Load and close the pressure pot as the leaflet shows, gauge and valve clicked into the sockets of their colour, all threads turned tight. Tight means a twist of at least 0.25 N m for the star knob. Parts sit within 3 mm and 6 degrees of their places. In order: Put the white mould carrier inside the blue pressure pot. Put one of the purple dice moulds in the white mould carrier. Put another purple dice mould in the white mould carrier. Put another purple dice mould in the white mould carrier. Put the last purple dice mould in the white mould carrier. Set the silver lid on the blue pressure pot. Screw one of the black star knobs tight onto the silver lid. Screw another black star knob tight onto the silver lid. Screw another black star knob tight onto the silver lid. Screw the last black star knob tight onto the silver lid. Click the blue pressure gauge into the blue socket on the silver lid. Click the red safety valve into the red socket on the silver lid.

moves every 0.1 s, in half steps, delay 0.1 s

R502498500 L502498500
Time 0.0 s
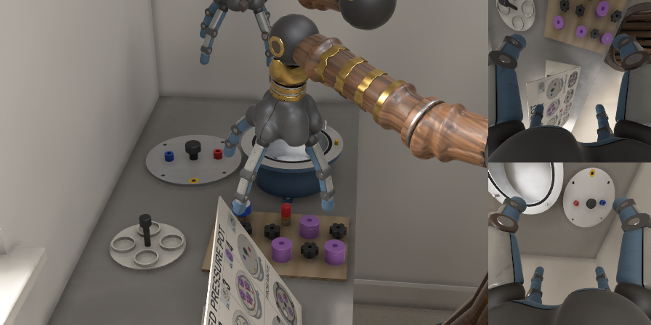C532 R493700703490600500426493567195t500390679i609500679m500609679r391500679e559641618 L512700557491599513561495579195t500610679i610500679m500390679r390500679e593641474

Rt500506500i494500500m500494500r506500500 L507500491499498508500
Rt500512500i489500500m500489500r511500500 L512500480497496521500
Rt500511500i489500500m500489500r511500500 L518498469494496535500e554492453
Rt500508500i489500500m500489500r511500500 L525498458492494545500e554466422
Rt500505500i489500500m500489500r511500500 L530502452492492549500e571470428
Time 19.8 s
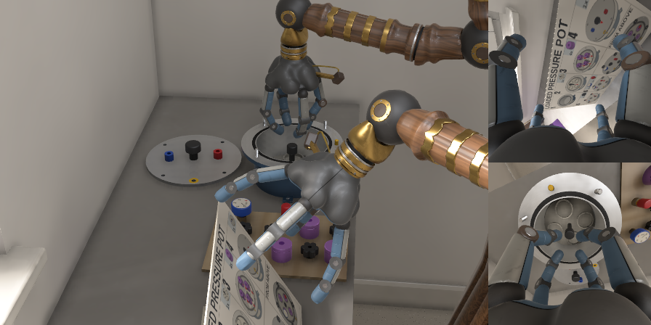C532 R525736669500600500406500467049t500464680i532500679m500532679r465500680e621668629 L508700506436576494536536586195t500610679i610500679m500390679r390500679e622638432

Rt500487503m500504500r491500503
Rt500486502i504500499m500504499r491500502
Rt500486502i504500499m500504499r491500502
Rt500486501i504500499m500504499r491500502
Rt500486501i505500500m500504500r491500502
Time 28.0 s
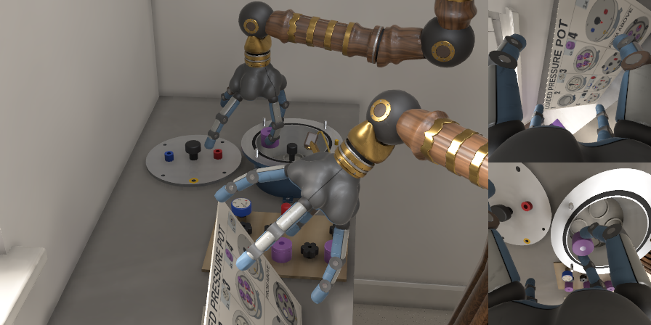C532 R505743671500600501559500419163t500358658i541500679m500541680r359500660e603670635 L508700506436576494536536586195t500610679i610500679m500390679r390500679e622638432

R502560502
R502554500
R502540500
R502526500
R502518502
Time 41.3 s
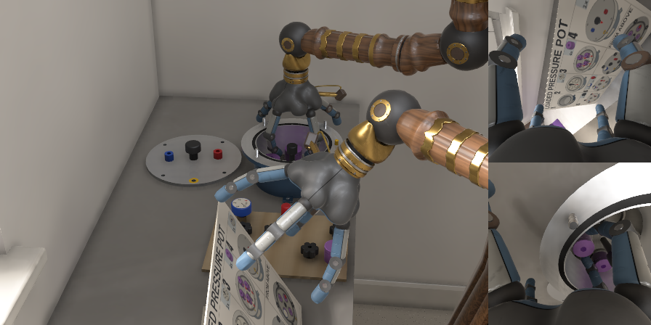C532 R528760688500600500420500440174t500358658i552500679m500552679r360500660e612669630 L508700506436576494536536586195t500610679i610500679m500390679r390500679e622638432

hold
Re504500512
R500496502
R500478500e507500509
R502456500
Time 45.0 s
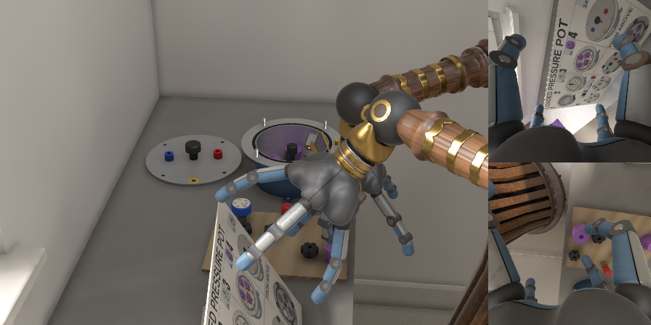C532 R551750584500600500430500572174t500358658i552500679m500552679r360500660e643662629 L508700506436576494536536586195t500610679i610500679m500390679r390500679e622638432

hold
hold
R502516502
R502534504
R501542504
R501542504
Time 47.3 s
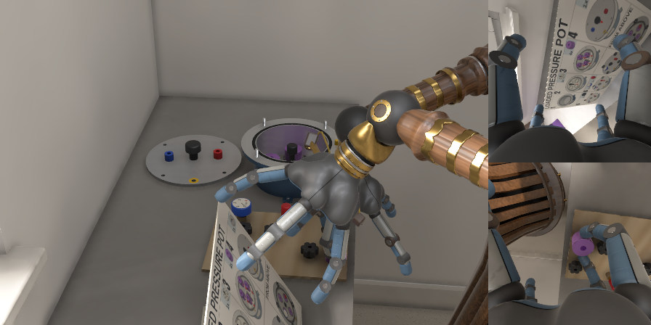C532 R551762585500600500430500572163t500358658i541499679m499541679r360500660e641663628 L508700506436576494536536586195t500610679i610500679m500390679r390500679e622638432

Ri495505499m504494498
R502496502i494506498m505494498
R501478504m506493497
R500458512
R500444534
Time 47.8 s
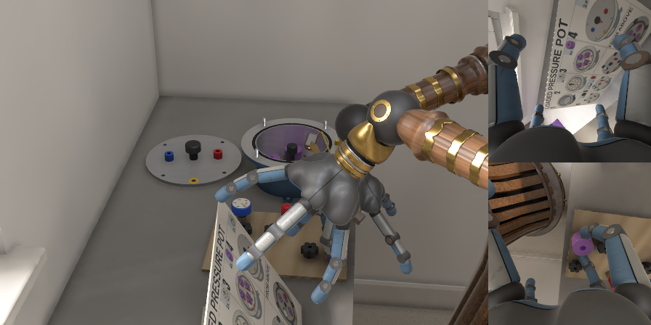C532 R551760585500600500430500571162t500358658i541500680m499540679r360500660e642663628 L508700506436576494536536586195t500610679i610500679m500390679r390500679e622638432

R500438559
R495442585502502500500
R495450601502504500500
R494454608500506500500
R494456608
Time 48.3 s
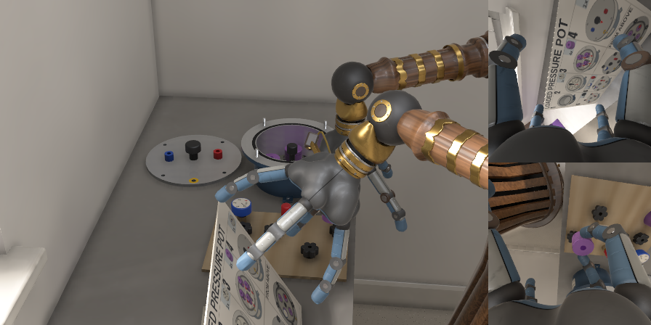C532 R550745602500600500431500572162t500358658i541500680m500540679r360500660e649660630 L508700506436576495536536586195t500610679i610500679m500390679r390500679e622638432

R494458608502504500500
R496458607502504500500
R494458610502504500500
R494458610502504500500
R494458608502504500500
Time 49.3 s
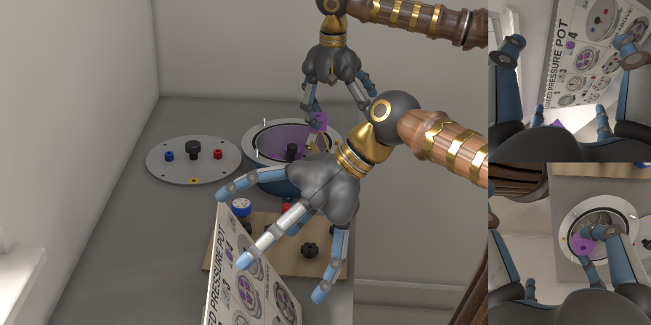C532 R546725660500600499437500577162t500358658i541500680m500540679r360500660e645661631 L508700506436576494536536586195t500610679i610500679m500390679r390500679e622638432

R501558520
R501544506
R502522500
hold
hold
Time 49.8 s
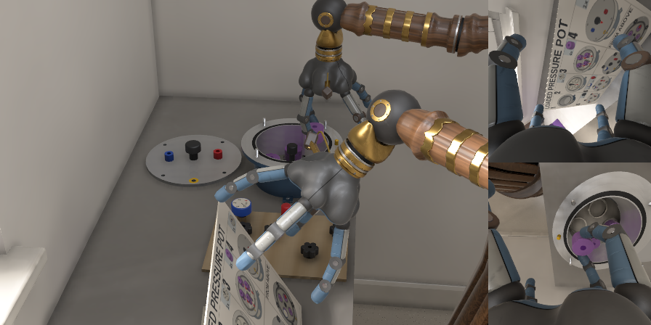C532 R545737667500600500437500578162t500358658i541500680m500540679r360500660e643662632 L508700506436576494536536586195t500610679i610500679m500390679r390500679e622638432

R502500500
hold
hold
hold
R502498498
hold
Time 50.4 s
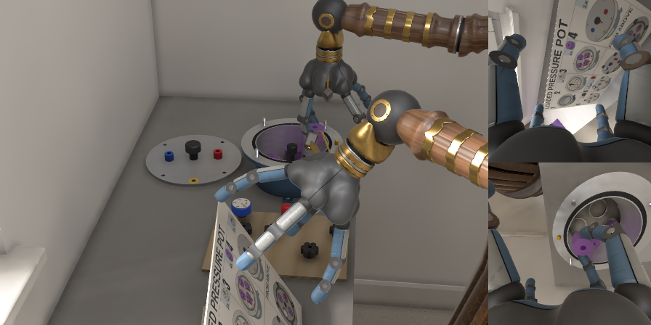C532 R545737666500600500437500578162t500358658i541500680m500540679r360500660e643662632 L508700506436576494536536586195t500610679i610500679m500390679r390500679e622638432

hold
hold
R500520502
R501540504
R501552504
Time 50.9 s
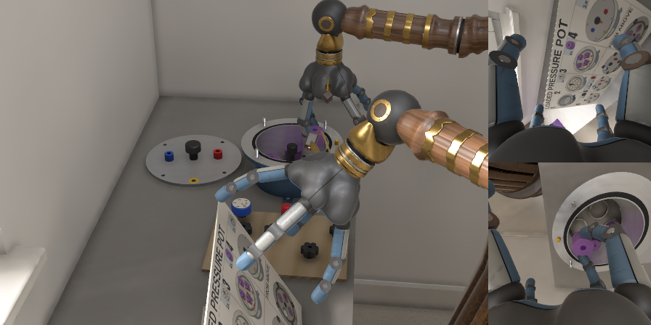C532 R545740666500600500437500578162t500358658i541500680m500540679r360500660e643662632 L508700506436576494536536586195t500610679i610500679m500390679r390500679e622638432

R500560502
R502560502
R502554502
R502540502
R502528500
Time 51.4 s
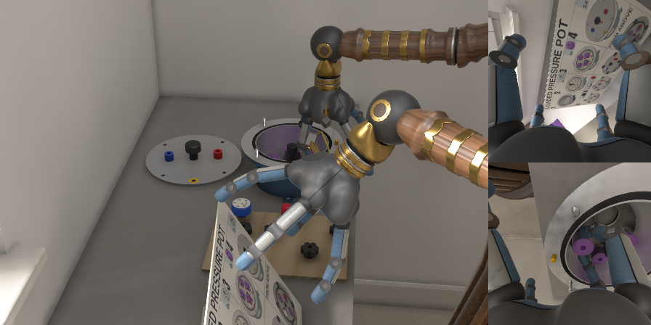C532 R545756666500600500437500578162t500358658i541500680m500540679r360500660e640663631 L508700506436576494536536586195t500610679i610500679m500390679r390500679e622638432

R502520500
R502516502
R500508502
hold
hold
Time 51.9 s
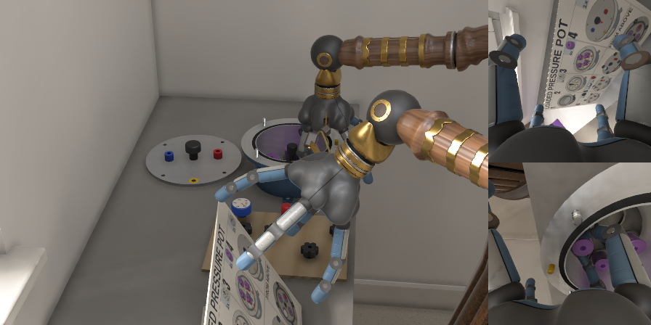C532 R545760666500600500437500578162t500358658i540500679m500540679r360500660e639664631 L508700506436576494536536586195t500610679i610500679m500390679r390500679e622638432

Ri504500499m500504499
hold
Rm500504499
Ri505500500m500504499
Ri507500501m500506500
R502500502498502500500m500507501
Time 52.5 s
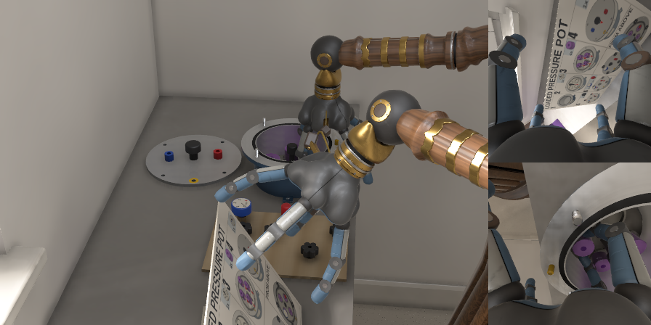C532 R545760666500600500437500578167t500358658i546499679m499545677r360500660e639664631 L508700506436576494536536586195t500610679i610500679m500390679r390500679e622638432

Ri505501500m501506501
R502498500500500500500
hold
Ri501500500
hold
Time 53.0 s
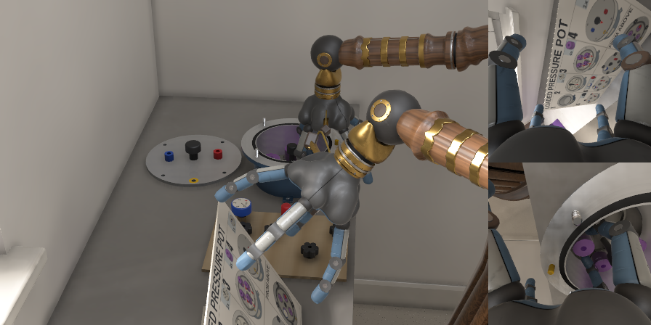C532 R545760666500600500438500578174t500358658i552500679m500552678r360500660e639664631 L508700506436576494536536586195t500610679i610500679m500390679r390500679e622638432

hold
R502478502
R502450502
R500424502
R498410496500502500500
R485410476500514500500
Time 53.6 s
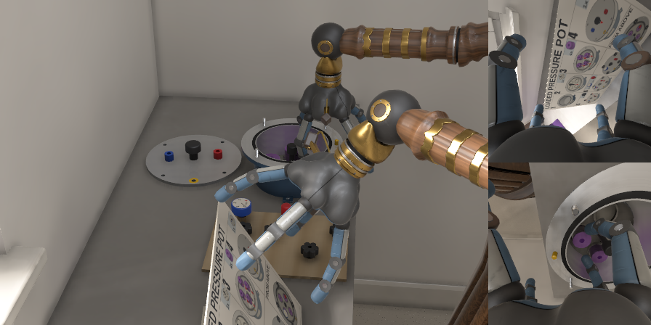C532 R545748666500600500438500578174t500358658i552500679m500552678r360500660e642663631 L508700506436576494536536586195t500610679i610500679m500390679r390500679e622638432

R469422450499526504500e498500496
R452448426494538517500e514494502
R444472409488546530500e533486504
R441484403479550537500e541484505
R441490403470550536500e537484505
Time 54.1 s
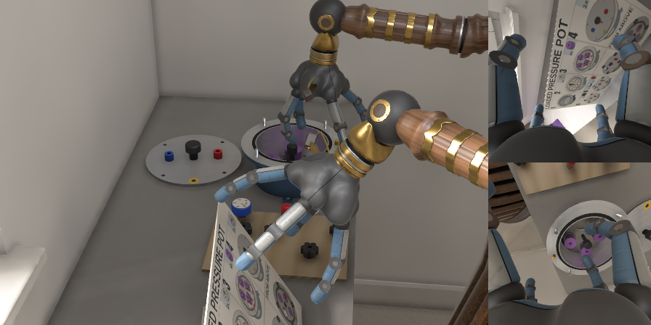C532 R533732648484599497466498594174t500358658i552500679m500552678r360500660e647660631 L508700506436576494536536586195t500610679i610500679m500390679r390500679e622638432

R441498403467548524500e506498499
R437504401467546508500e474512485
R433510402469546496500
R433516402476544485500
R437524405486544474500
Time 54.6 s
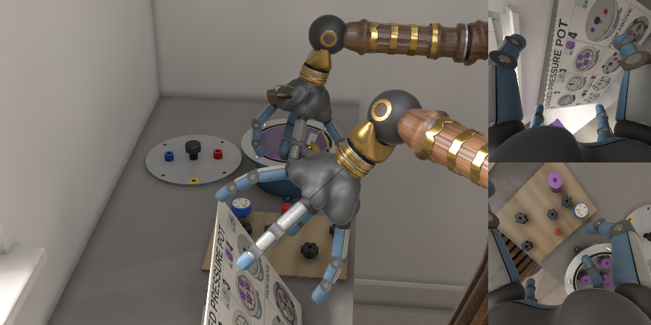C532 R515733621469594483512522597174t500358658i552500679m500552678r360500660e638664627 L508700506436576494536536586195t500610679i610500679m500390679r390500679e622638432

R440528409498542466500
R443528415508540465500
R445526420514540468500 L502498502
R448526424515538474500
R452524428510536483500
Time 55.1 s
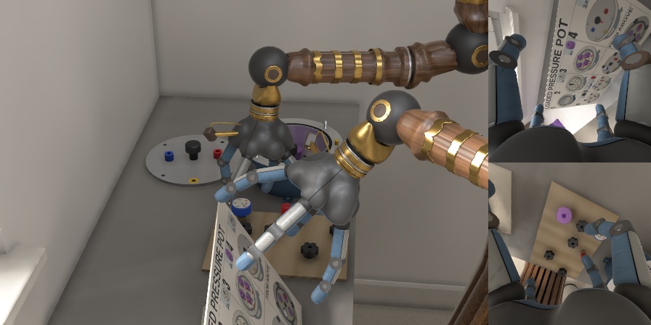C532 R501741599491599493551510585174t500358658i552500679m500552678r360500660e609669625 L508700506436576494536536586195t500610679i610500679m500390679r390500679e622638432

R459524437505534489500
R474528459501522496500
R489528481498510500500
R499516496
R502502502498500502500
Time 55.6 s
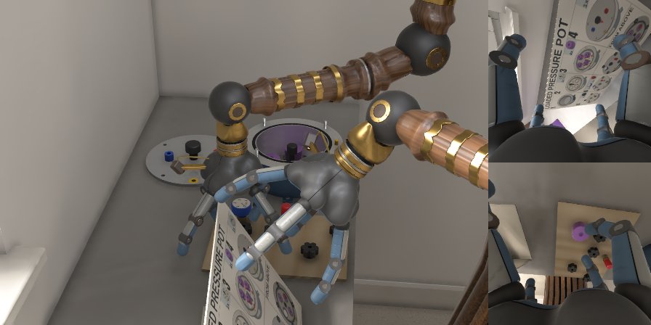C532 R492749585501600501571499570174t500358658i552500679m500552678r360500660e588669623 L508700506436576494536536586195t500610679i610500679m500390679r390500679e622638432

hold
R500500502
R498506502
R498520502
R500534502
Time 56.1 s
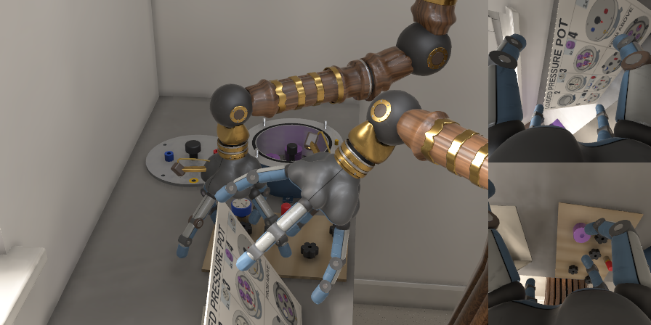C532 R492750585500600500571500570174t500358658i552500679m500552678r360500660e588669623 L508700506436576494536536586195t500610679i610500679m500390679r390500679e622638432

R501542504
R501544504
R500536502
R502526502
R502512502
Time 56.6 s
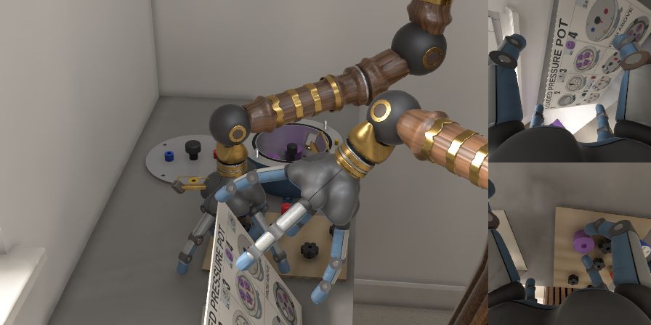C532 R491761585500600500571500570174t500358658i552500679m500552678r360500660e586668623 L508700506436576494536536586195t500610679i610500679m500390679r390500679e622638432

R502502502498500502500
hold
hold
hold
Ri495500500m500495500
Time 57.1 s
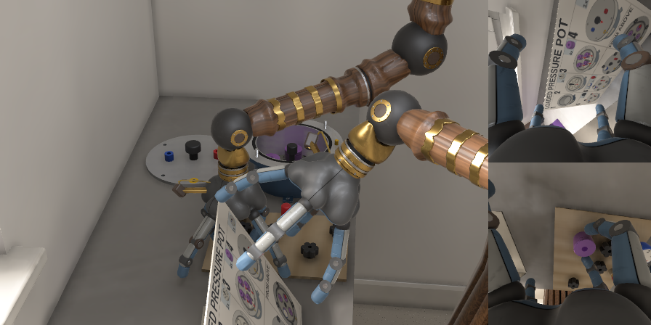C532 R491762585499600499571501570174t500358658i552500679m500552678r360500660e586668623 L508700506436576494536536586195t500610679i610500679m500390679r390500679e622638432

Ri496500501m500496501
Ri496500501
Ri495500500m500496501
Ri494500499m500495500
Ri494500499m500495500
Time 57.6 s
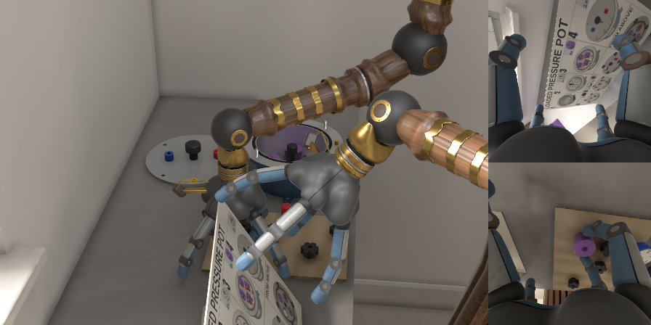C532 R491762585499600499571501570169t500358658i546500680m500547679r360500660e586668623 L508700506436576494536536586195t500610679i610500679m500390679r390500679e622638432

Ri495500499m500494499
Ri495500500m500494499
Ri495500500m500494499
Ri495501500m501494499
Ri495502499m502494499
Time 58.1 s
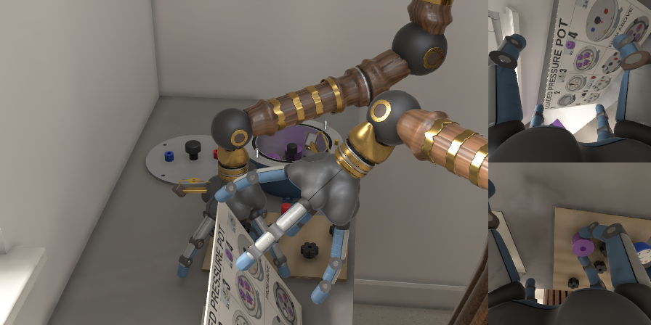C532 R491762585499600500571501570163t500358658i541499680m499541679r360500660e586668623 L508700506436576494536536586195t500610679i610500679m500390679r390500679e622638432

Ri494504498m504494499
R502496502i494505497
R502478502i495506498m506494498
R503458508
R512446527500504500500
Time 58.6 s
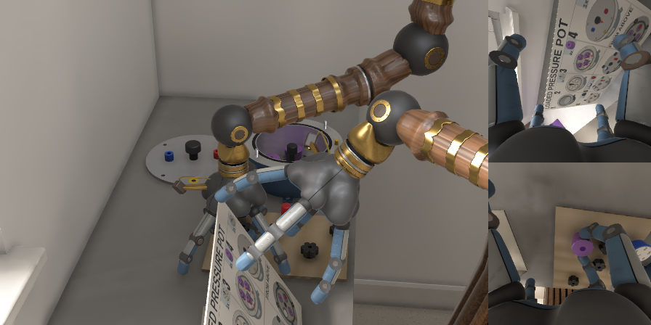C532 R492758585499600499571501570162t500358658i540500679m499540680r360500660e588669623 L508700506436576494536536586195t500610679i610500679m500390679r390500679e622638432

R525442549500506500500
R536446572500508498500
R542452587500510498500
R544458593502510498500
R547462595502510498500
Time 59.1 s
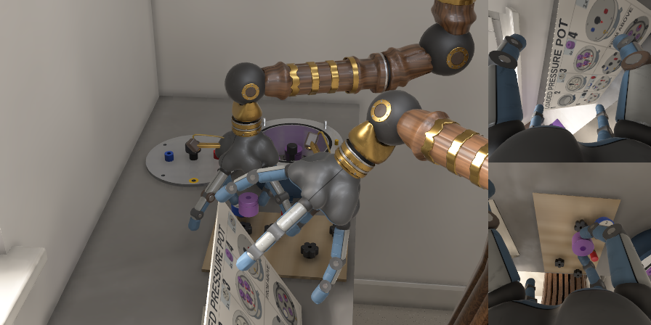C532 R499745602499600499576501565162t500358658i541500679m500540680r360500660e600670625 L508700506436576495536536586195t500610679i610500679m500390679r390500679e622638432

R545464595502512500500
R545462595502512500500
R547462595502512498500
R547464595502512498500
R547466595502510498500
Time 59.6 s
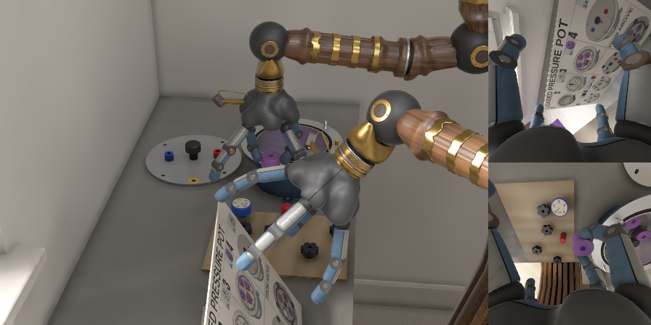C532 R511734628499600499582501557162t500358658i541500679m500540680r360500660e615669625 L508700506436576494536536586195t500610679i610500679m500390679r390500679e622638432

R544474593502510498500
R537498580502510498500
R530522561502508498500
R519534534
R508534513
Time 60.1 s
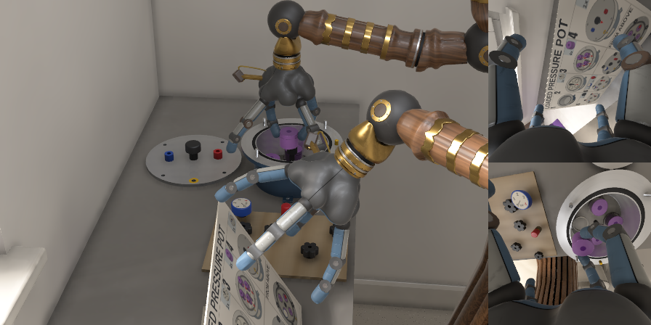C532 R521734648500600499587500550162t500358658i541500679m500540680r360500660e622668624 L508700506436576494536536586195t500610679i610500679m500390679r390500679e622638432

R502520504
R500506500
hold
hold
R502516504500500502500
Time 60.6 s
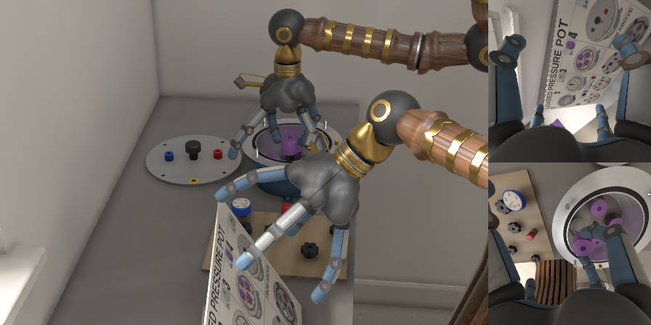C532 R521737649501600500587500550162t500358658i541500679m500540680r360500660e622668624 L508700506436576494536536586195t500610679i610500679m500390679r390500679e622638432

R505538505
R505554505
R502560504
R502560502
R502554500
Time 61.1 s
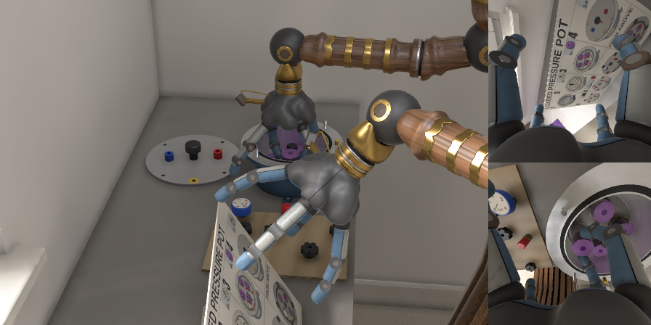C532 R522752649500600500587500550162t500358658i541500679m500540680r360500660e622668624 L508700506436576494536536586195t500610679i610500679m500390679r390500679e622638432

R502540500
R502526502
R502518502
R502516500
R500508500
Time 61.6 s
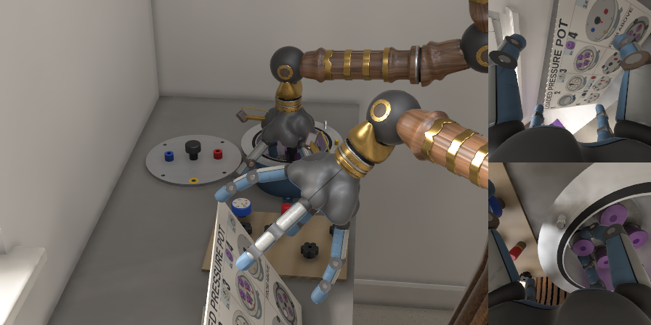C532 R522759649500600500587500550162t500358658i541500679m500540680r360500660e621668624 L508700506436576494536536586195t500610679i610500679m500390679r390500679e622638432

hold
hold
Ri504500499m500504499
hold
R502500502i504500499
Ri505500500m500505500
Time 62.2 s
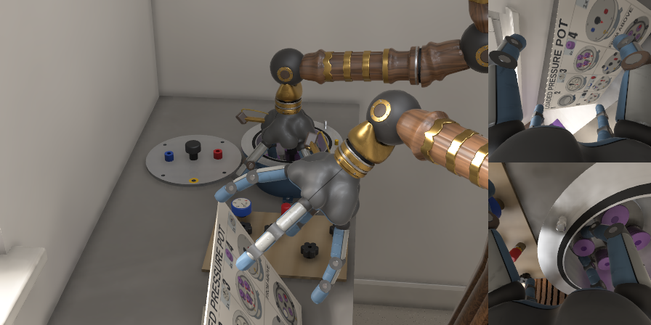C532 R521760649500600500587500550165t500358658i544500679m500543679r360500660e620668624 L508700506436576494536536586195t500610679i610500679m500390679r390500679e622638432

Ri506500500m500506500
Ri506500500m500506500
Rm500505500
hold
Ri502500500
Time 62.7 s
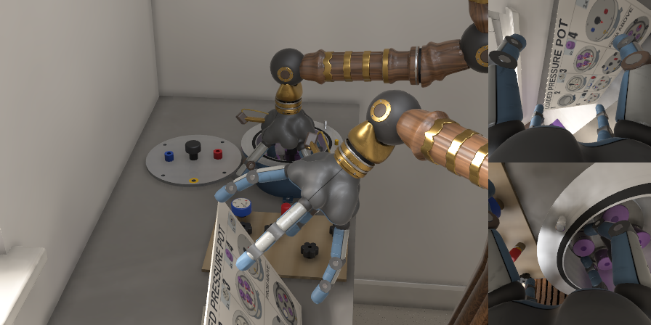C532 R522760649500600500587500550172t500358658i551500678m500550679r360500660e620668624 L508700506436576494536536586195t500610679i610500679m500390679r390500679e622638432

Ri503500501
hold
Ri503500501
Ri502500501
R502488502
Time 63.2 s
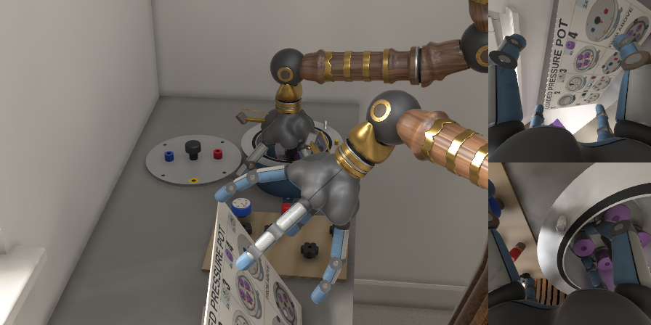C532 R522760649500600500587500550174t500358658i553500679m500552679r360500660e620668624 L508700506436576494536536586195t500610679i610500679m500390679r390500679e622638432

R502470502i501500500
R502452500i499500499
R500438500
R500428502
R500422502i499500500
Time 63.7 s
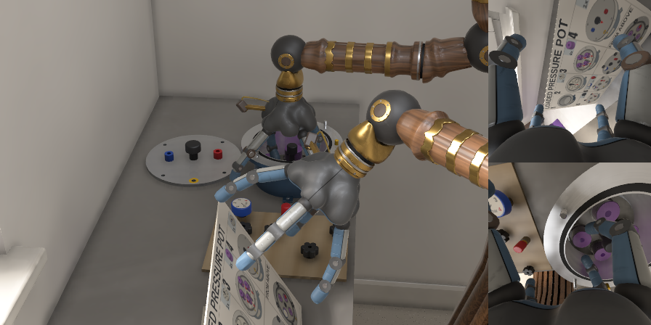C532 R522748649499600500587500550174t500358658i553500679m500552679r360500660e623668623 L508700506436576494536536586195t500610679i610500679m500390679r390500679e622638432

R500426502
R502436502
R502460500
R502484500
hold
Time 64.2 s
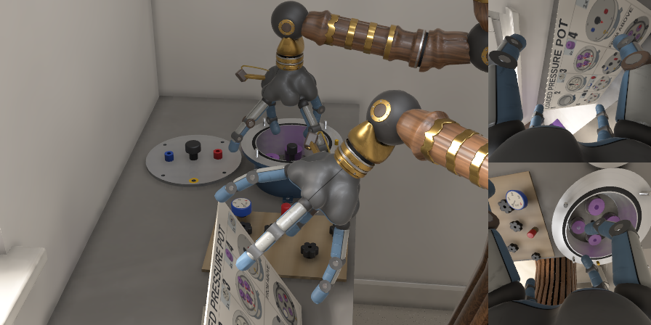C532 R522733649499600500587501550174t500358658i552500679m500552679r360500660e623668623 L508700506436576494536536586195t500610679i610500679m500390679r390500679e622638432

hold
R499478504t500509507i499500500m500499500r511500507
R491460509500500502500t500539521i493500500m500493500r537500518
R465466527503500508500t500542519i488500500m500488500r541500517
R441486546504500516500t500531511i488500500m500489500r532500510
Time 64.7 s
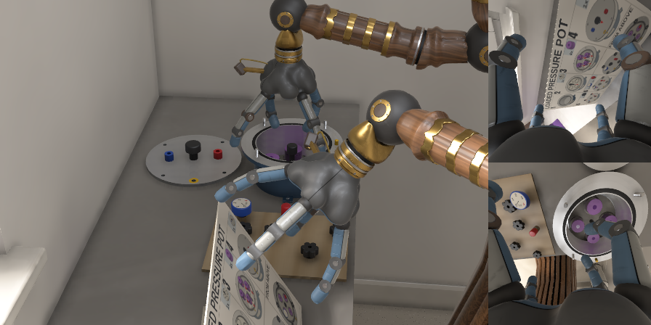C532 R521728650499600500587501550158t500372668i550500679m500550679r373500669e622668624 L508700506436576494536536586195t500610679i610500679m500390679r390500679e622638432

R432508553510502533500t500517503i495500500m500495500r520500503
R434522553518502548500t500514501i497500500m500497500r515500501
R440526550521500554500t500515500r513500500
R442526548521500556500t500516500r513500500
R441528546521500552500t500517500i499500500r513500500
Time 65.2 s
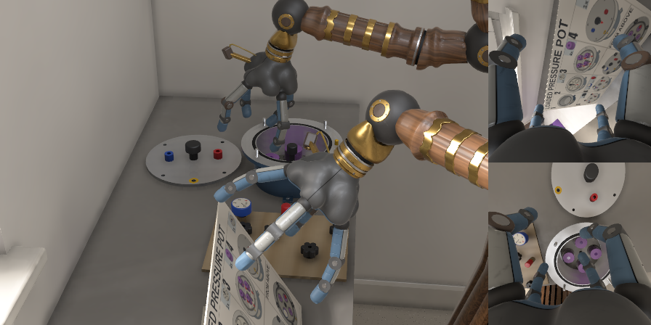C532 R502730663468594511583522551107t500414679i540500679m500540679r413500679e623668623 L508700506436576494536536586195t500610679i610500679m500390679r390500679e622638432

R445524543511500523500t500514500r513500500
R447522545498502488500t500512500r513502501
R443520542490500469500t500512500r512501501
R445518539487500463500t500512500r512500500
R450514537487500463500t500513500r512500500
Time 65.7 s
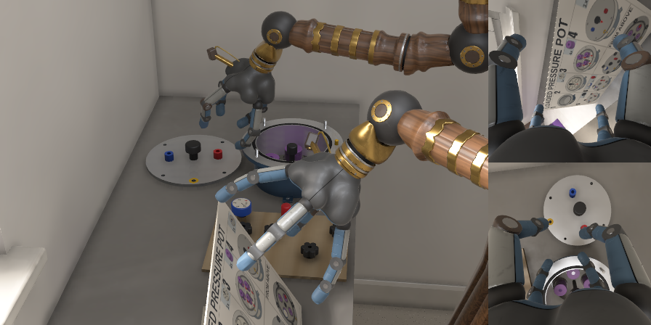C532 R484737676463592514582525551081t500439679i539500679m500539679r433500679e603670629 L508700506436576494536536586195t500610679i610500679m500390679r390500679e622638432

R456512534485500466500t500513500r512500500
R456512534485500466500t500513500r512500500
R452514536488500467500t500512500r512500500
R443518542489500475500t500506500r513500500
R443522542492502483500t500501500m500499500r508500500
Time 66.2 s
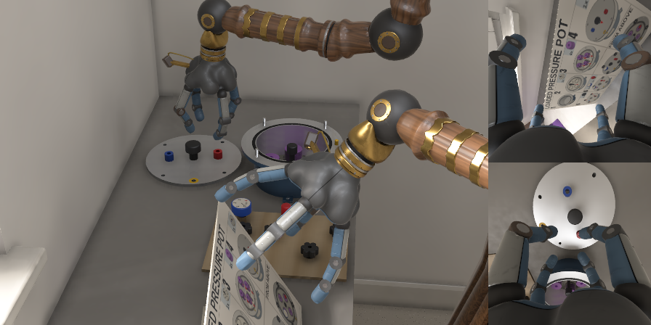C532 R473742684492600503587505550063t500457679i539500679m500539679r449500679e573665638 L508700506436576494536536586195t500610679i610500679m500390679r390500679e622638432

R461526529t500504498i494500498m500494498r504500498
R484522514t500502500i500501500m500499500r502500500
R499510504t500501500i499500500m500499500r502500500
Rt500504499i494500498m500494498r509500498
Rt500501500i502500500m500502500r503500500
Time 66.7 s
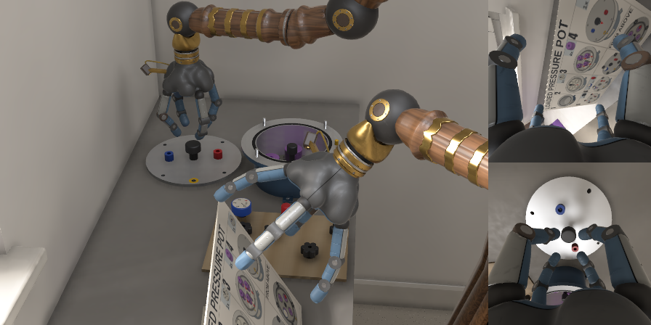C532 R464748691500600499587500549056t500461679i537500679m500537678r459500679e555658645 L508700506436576494536537586195t500610679i610500679m500390679r390500679e622638432

Rt500499501
R500508500
R502524498t500499500i502500501
R501538496502498500500
R503544496
